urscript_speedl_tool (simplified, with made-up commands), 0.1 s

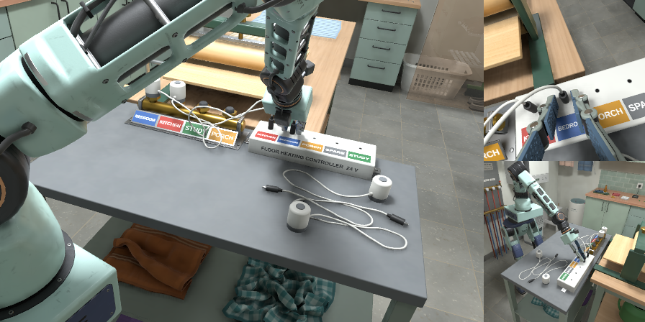R 164 463 887, 24 73 64, 94 0 -35, 25. Base. Camera 538, 4 55 84, 100 -8 0

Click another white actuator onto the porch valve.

speedl(in_tool([-0.015, 0.038, -0.115, -0.06, -0.01, 0.08]), a=5)
rq_move(209)
set_base([0.000, 0.000, 0.00])
